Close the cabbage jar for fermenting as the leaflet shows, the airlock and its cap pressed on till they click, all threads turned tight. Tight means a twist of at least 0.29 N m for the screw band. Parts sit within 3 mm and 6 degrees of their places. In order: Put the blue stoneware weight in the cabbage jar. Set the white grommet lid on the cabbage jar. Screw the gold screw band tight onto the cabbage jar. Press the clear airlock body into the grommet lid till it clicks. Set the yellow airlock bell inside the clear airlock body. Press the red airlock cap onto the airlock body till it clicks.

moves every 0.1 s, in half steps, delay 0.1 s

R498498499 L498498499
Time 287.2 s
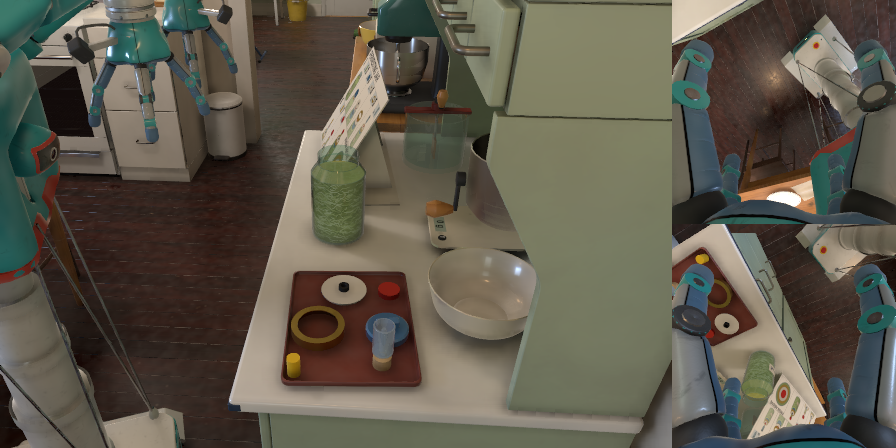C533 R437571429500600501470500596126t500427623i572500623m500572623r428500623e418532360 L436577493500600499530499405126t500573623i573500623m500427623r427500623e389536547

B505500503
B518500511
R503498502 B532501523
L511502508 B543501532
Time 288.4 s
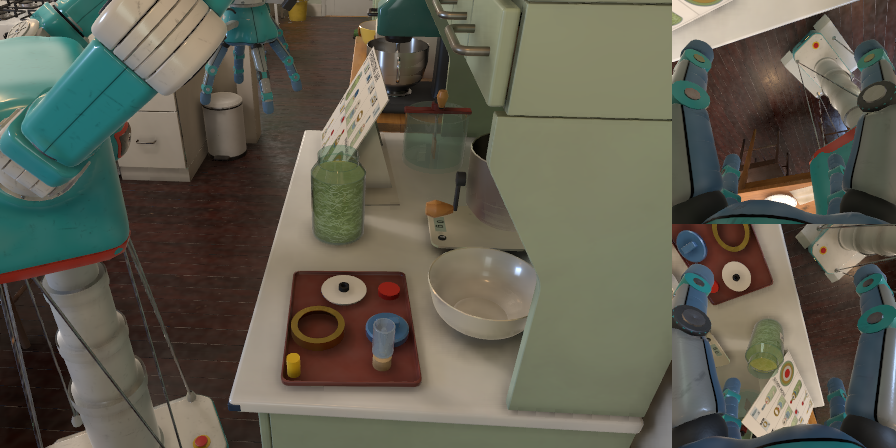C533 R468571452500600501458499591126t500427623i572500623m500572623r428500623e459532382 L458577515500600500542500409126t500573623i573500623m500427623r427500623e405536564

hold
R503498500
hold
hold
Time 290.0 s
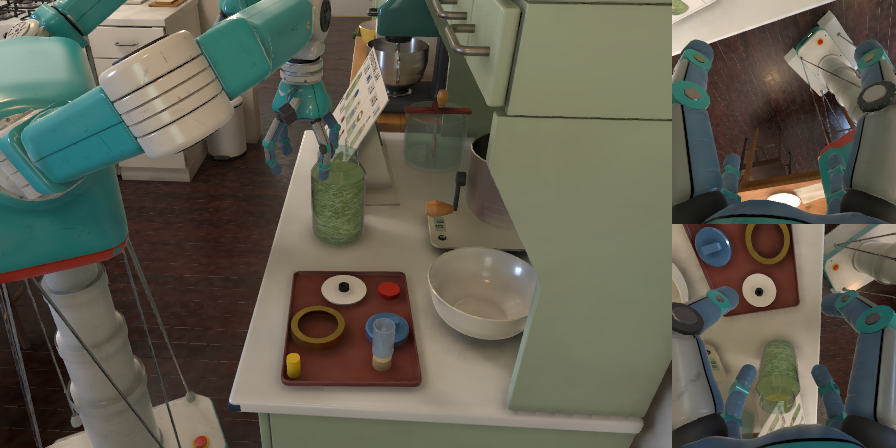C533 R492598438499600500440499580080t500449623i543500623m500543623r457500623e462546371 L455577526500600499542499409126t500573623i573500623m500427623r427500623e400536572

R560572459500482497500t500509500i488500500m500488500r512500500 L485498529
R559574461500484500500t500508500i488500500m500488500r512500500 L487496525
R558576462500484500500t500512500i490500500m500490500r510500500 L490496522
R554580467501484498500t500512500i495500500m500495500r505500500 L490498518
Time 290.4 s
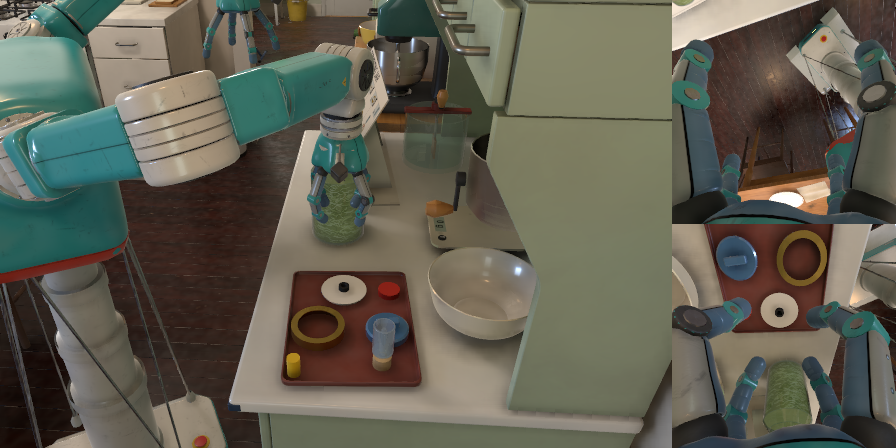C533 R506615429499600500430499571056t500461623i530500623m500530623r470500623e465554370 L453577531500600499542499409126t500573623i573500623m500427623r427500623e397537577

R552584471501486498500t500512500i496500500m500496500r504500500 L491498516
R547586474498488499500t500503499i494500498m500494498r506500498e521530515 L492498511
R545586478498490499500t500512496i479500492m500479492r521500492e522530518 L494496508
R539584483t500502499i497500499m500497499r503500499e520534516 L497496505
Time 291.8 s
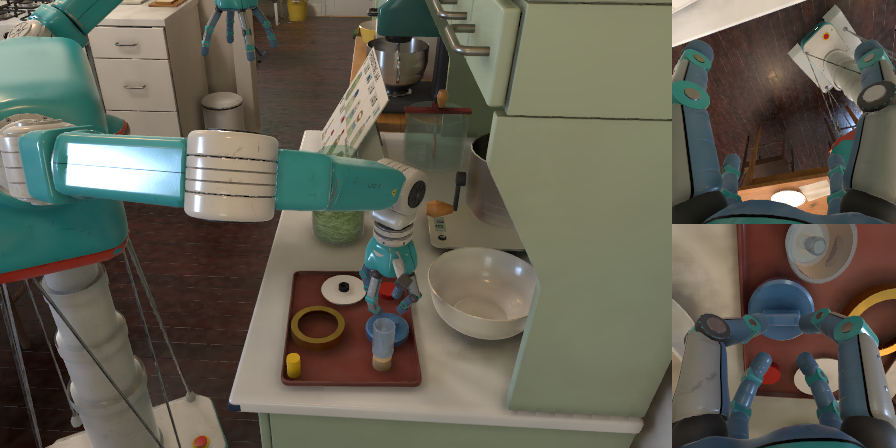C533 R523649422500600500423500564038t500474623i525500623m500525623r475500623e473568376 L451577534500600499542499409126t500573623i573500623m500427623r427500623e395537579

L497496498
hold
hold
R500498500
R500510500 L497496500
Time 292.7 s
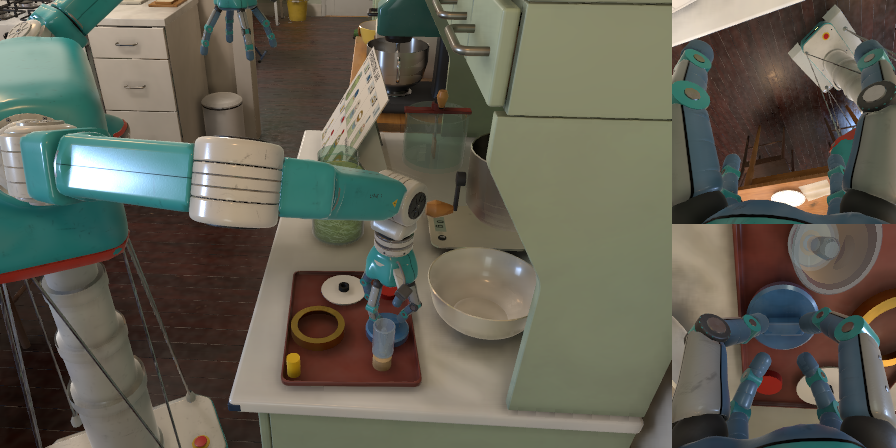C533 R523655422500600500424500564038t500474623i526500623m500526623r474500623e474571377 L451577534500600499542499409126t500573623i573500623m500427623r427500623e395537579

R499520502
R498508499
hold
hold
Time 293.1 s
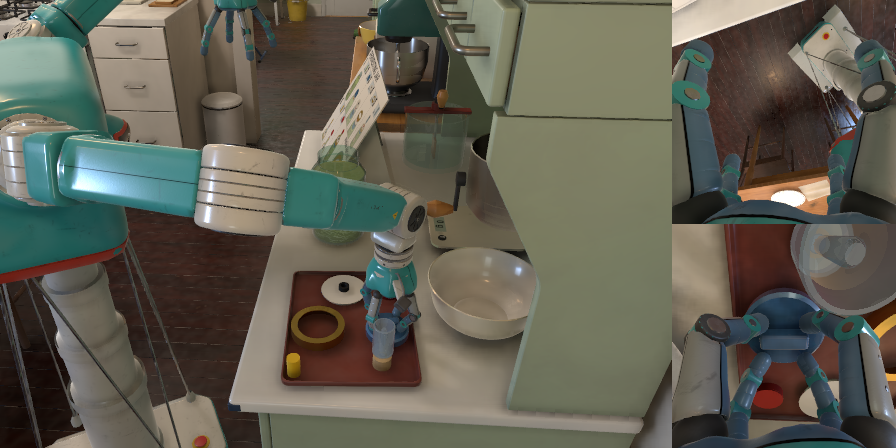C533 R524660422500600500424500565038t500474623i526500623m500526623r474500623e475574378 L451577534500600499542499409126t500573623i573500623m500427623r427500623e395537579

hold
Rt500505500i495500500m500495500r505500500
hold
Rt500505500i495500500m500495500r505500500
Rt500505500i495500500m500495500r505500500
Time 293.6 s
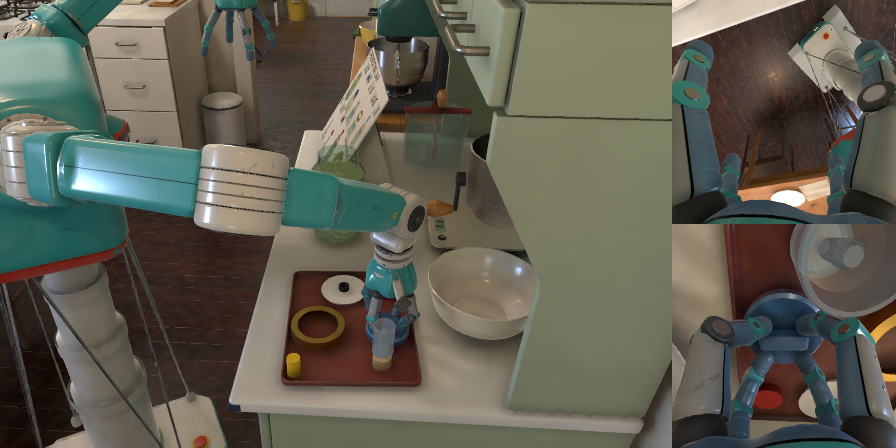C533 R524660422500600500424500565029t500479623i522500623m500521623r478500623e475574378 L451577534500600499542499409126t500573623i573500623m500427623r427500623e395537579

Rt500505500i495500500m500495500r505500500
Rt500505500i495500500m500495500r505500500
Rt500499500i494500500m500494500r506500500
Rt500503499i495500498m500495498r505500498
Rt500511495i485500492m500485492r515500492
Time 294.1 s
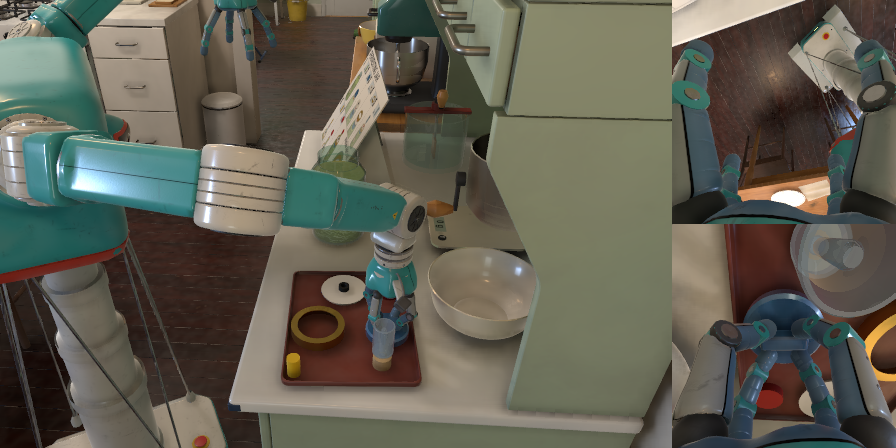C533 R524660422500600500424500565022t500482624i517500624m500517624r483500624e475574378 L451577534500600499542499409126t500573623i573500623m500427623r427500623e395537579

Rt500518491i477500486m500477486r522500486
Rt500516491i479500487m500479487
Rt500512494i483500491m500483491r516500491
Rm500484491
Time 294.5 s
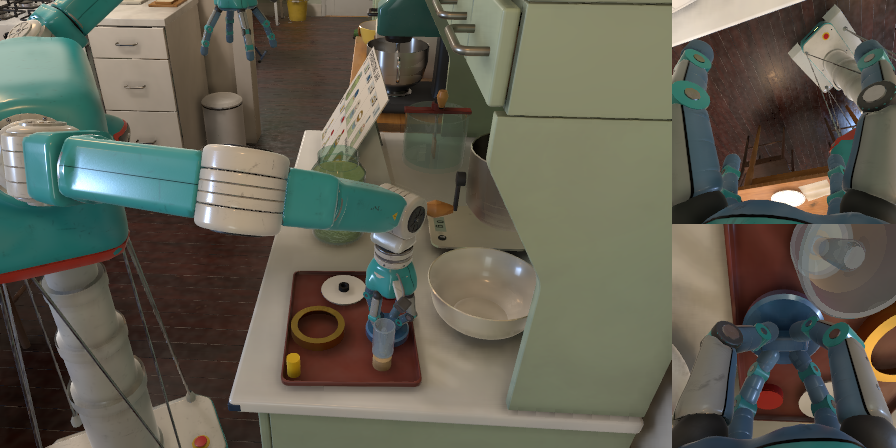C533 R524660422500600500424500565018t500484623i516500623m500515623r485500623e475574378 L451577534500600499542499409126t500573623i573500623m500427623r427500623e395537579

hold
hold
R493476500
R483456503
R474436513e486462485
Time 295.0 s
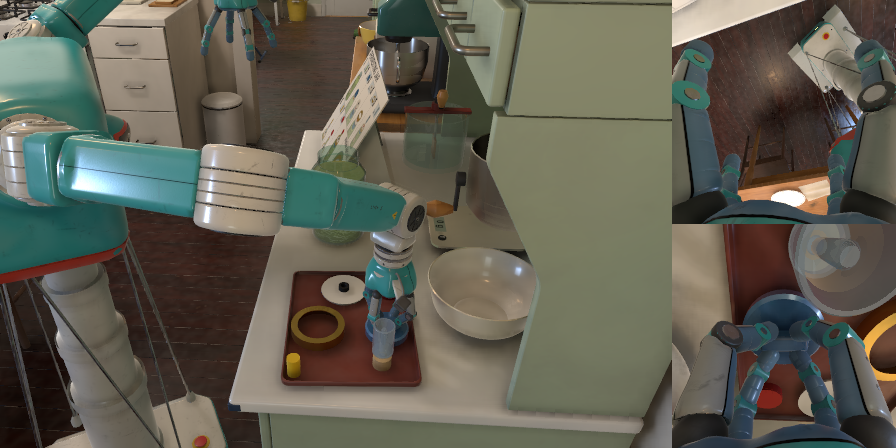C533 R523657422500600500424500565018t500484623i516500623m500515623r485500623e474571377 L451577534500600499542499409126t500573623i573500623m500427623r427500623e395537579

R466424525t500512493i482500490m500482490r517500490e487456491
R469422544t500514492i480499488m500480488r520499488e495462507
R477426562500502500500t500516490i478499486m500478486r522499486
R483430573i477499485m500477485r523499485
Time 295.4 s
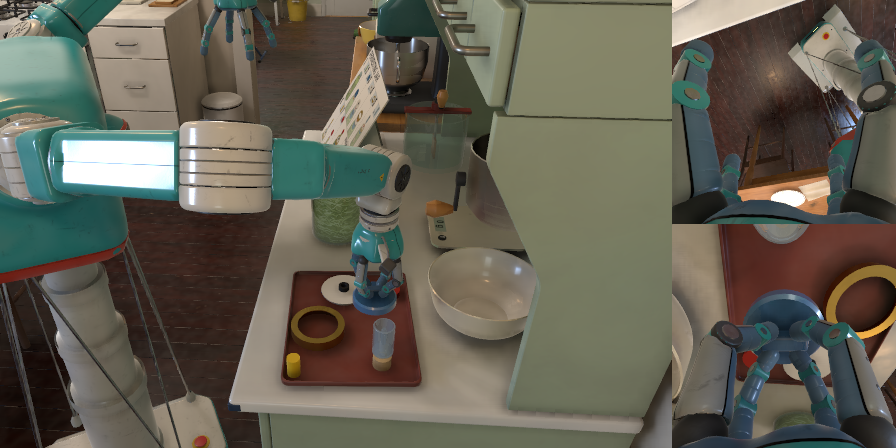C533 R517644428500600500424500565018t500484623i516500623m500515623r485500622e472564376 L451577534500600499542499409126t500573623i573500623m500427623r427500623e395537580

R486432576r523499486
R487432579r523499486
R488434580e513474555
R488436580e512474560
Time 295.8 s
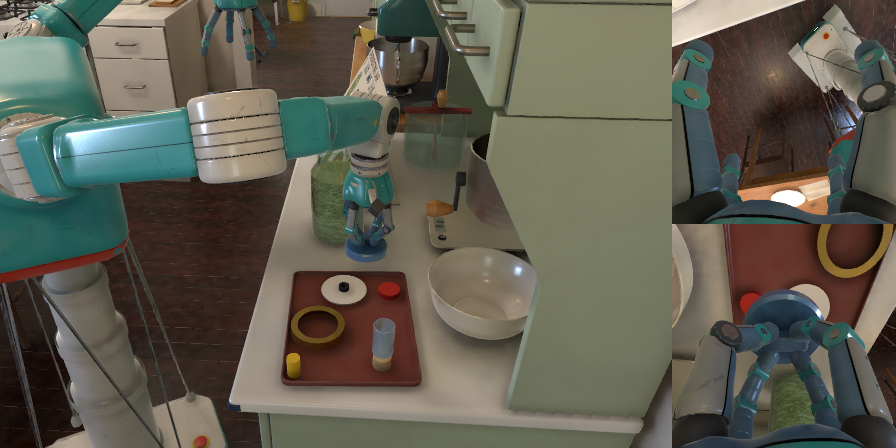C533 R514629444500600500424500565017t500485622i515500622m500515622r485500622e475559385 L451577534500600499542500409126t500573623i573500623m500427623r427500623e395537579

R488436580e510474563
R489438582
R489442582
R486450587
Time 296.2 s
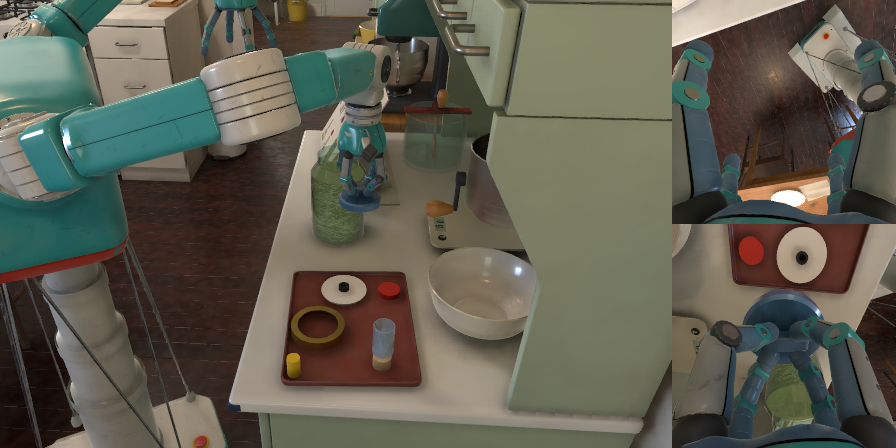C533 R511614465500600500424500565017t500485622i515500622m500515622r485500622e477553403 L451577534500600499542499409126t500573623i573500623m500427623r427500623e395537580

R483458591501500498500
R481466594e495486587
R480474596
R480486591
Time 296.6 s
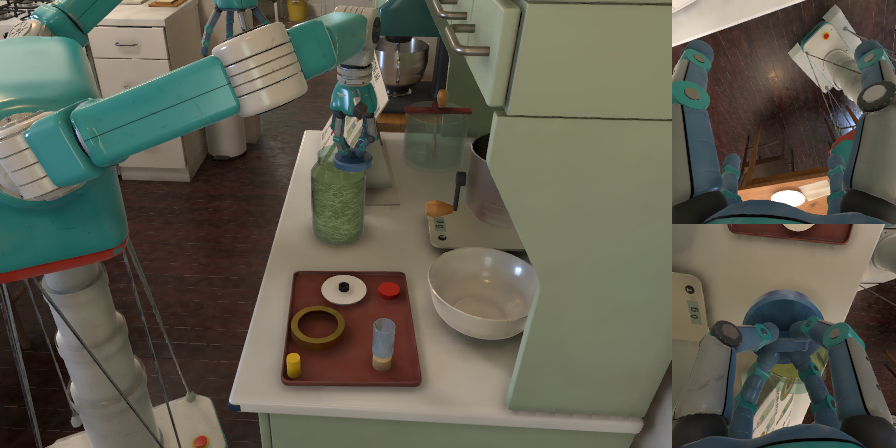C533 R507607485500600500424500565017t500485622i515500622m500515622r485500622e476551421 L451577534500600499542500409126t500573623i573500623m500427623r427500623e395537579

R483496581
R487502561
R489502541
R491500520
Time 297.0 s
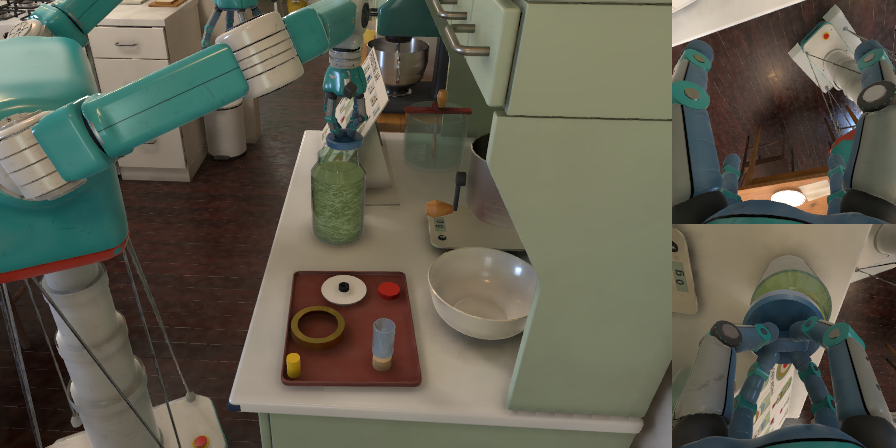C533 R504607501499600500424499565017t500485622i515500622m500515622r485500622e474554435 L451577535500600499542499409126t500573623i573500623m500427623r427500623e395537579

hold
R498496499
hold
R497498500
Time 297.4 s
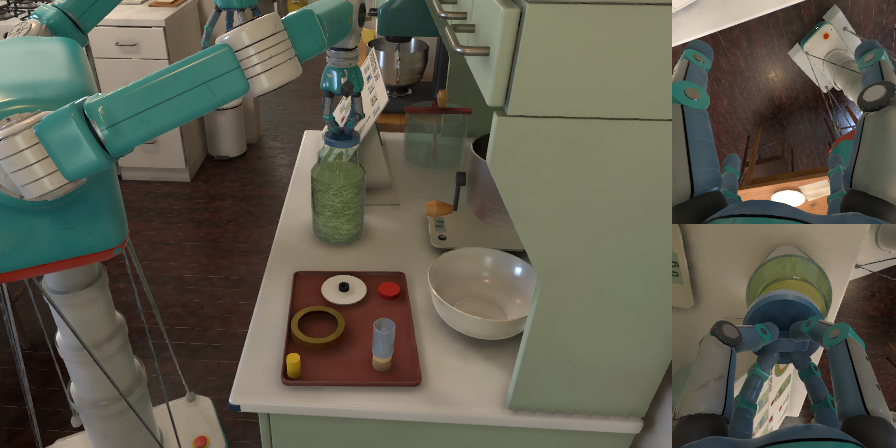C533 R504607503500600500424499565017t500485622i515500622m500515622r485500622e474554436 L451577534500600499542499409126t500573623i573500623m500427623r427500623e395537580

R492512501
R487526501e502504497
R490534500
R494534501
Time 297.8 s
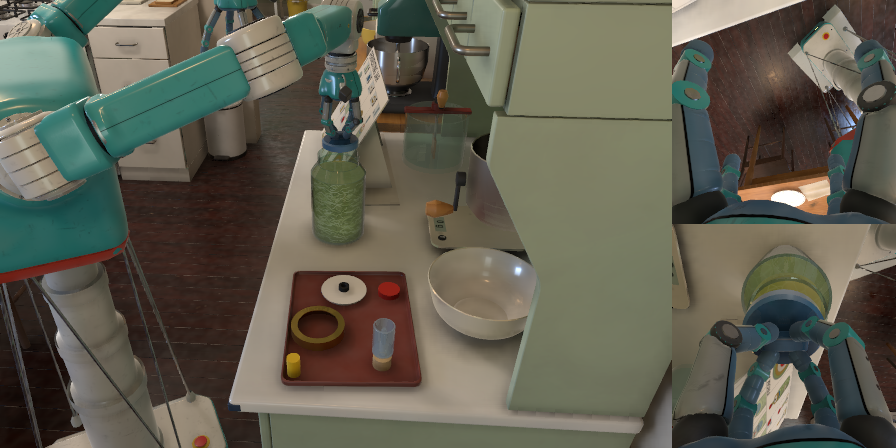C533 R502611503500600500424499565017t500485622i515500622m500515622r485500622e475555436 L451577534500600499542499409126t500573623i573500623m500427623r427500623e395537580

R496536499
R497536498
R498532499t500516491i477499485r523499485
R498524499i477499485r523499485
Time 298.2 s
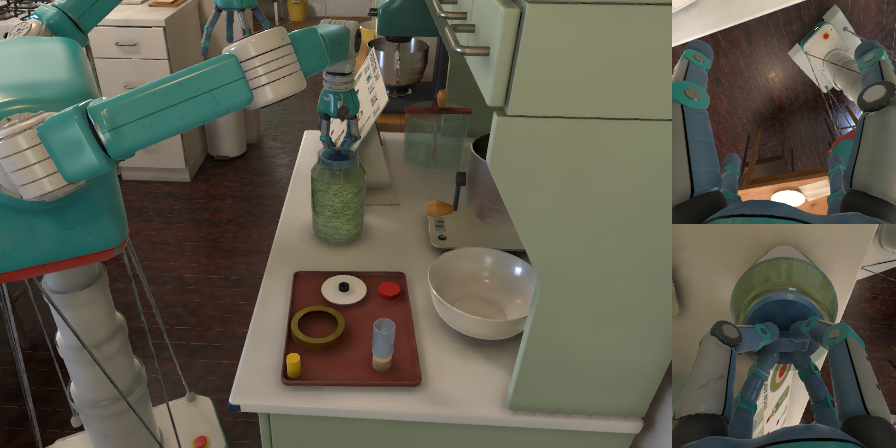C533 R502619503500600500424500565017t500485622i515500622m500515622r485500622e476558435 L451577534500600499542499409126t500573623i573500623m500427623r427500623e395537580

R498512499i477499485r523499485
Ri477499485r523499486
Ri477499485r523499486
Ri477499485r523499485
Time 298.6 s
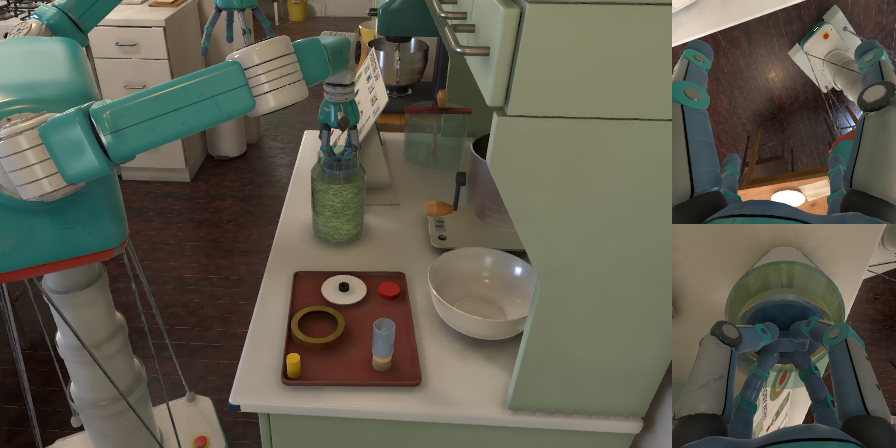C533 R502623503500600500424499565017t500485622i515500622m500515622r485500622e477561435 L451577534500600499542499409126t500573623i573500623m500427623r427500623e395537580

R497496500t500512494i482499490m500482490r518499490
Rt500504498i493500497m500493497r506500497
Rt500499500i501500500m500501500r499500500
Rt500498500i502500500m500502500r498500500
Ri502500500m500502500r498500500
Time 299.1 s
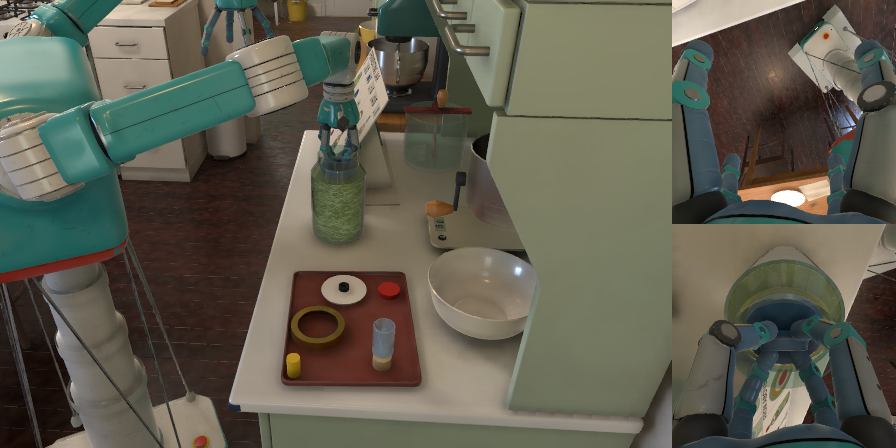C533 R502623504500600500424499565022t500482623i518500623m500517623r483500623e477561436 L451577534500600499542499409126t500573623i573500623m500427623r427500623e395537580

hold
Rt500500499
R498496499i500500499
Rm500500499
hold
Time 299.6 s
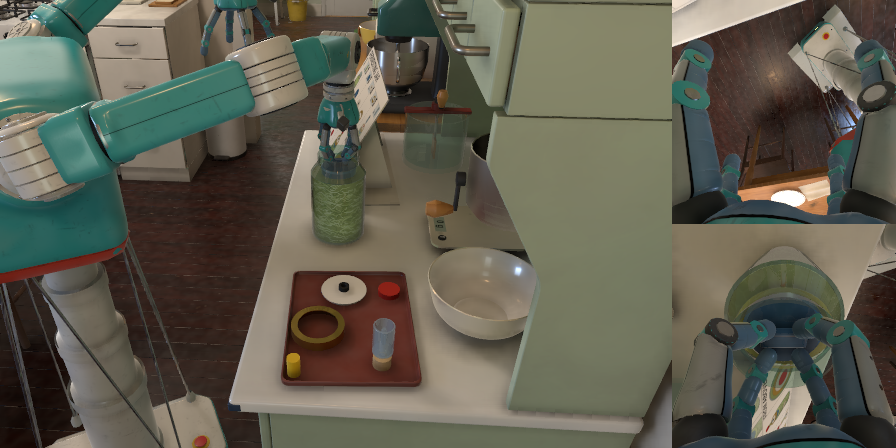C533 R502623504500600501424499565023t500482622i519500622m500518622r482500623e477561435 L451577534500600499542499409126t500573623i573500623m500427623r427500623e395537580

R498498499498500499500r500500499
hold
R498494499t500499500m500501500r499500499
R498474499r498500500
R499456494e493474493
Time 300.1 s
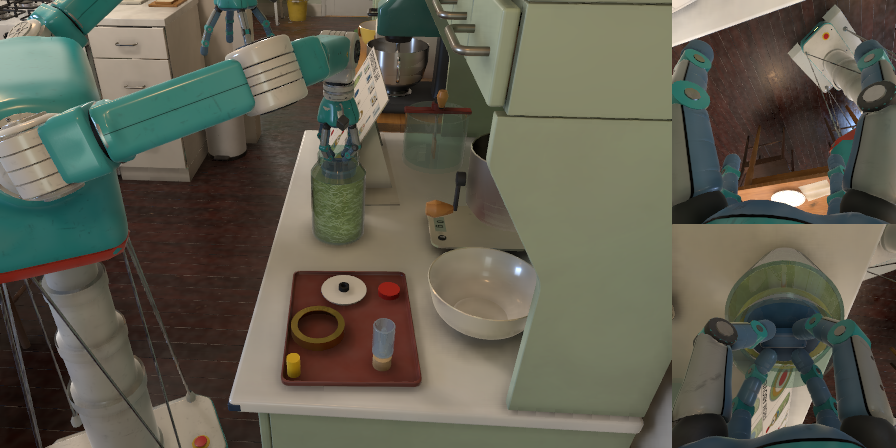C533 R502621503500600500424500565024t500481622i519500622m500519622r481500622e476560436 L451577534500600499542499409126t500573623i573500623m500427623r427500623e395537580

R498454467t500499501i502500501m500502501r498500501
R500468437t500499501
R505502416500502500500t500499501
R504534407e513502411
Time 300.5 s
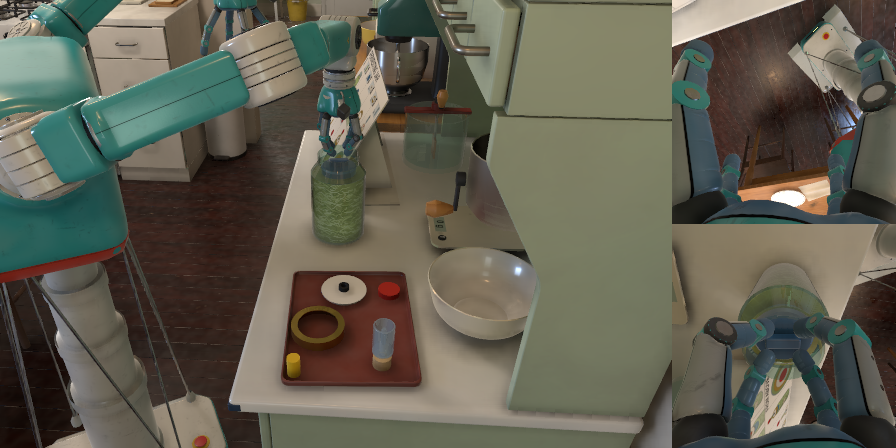C533 R503616492501600500424501566027t500480623i520500623m500520623r480500623e478555423 L451577534500600499542499409126t500573623i573500623m500427623r427500623e395537580

R502552409500502500500t500499500i501500500m500501500e509510416
R503558412e506516421
R503562412499502502500e504522427
R502564416e501524432
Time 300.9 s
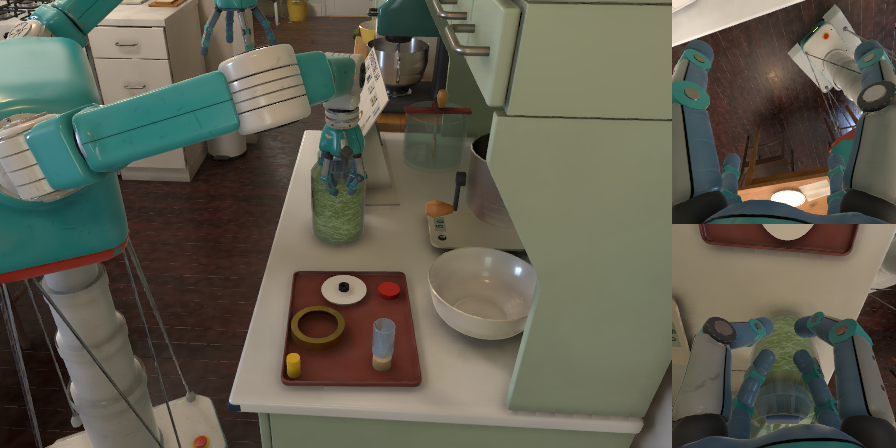C533 R504629472500600500425501567029t500479623i521500623m500521623r480500623e479558406 L451577534500600499542499409126t500573623i573500623m500427623r427500623e395537579

R504568417500502500500r499500500e499526436
R503568422500504500500e495524441
R503566429
R501564440
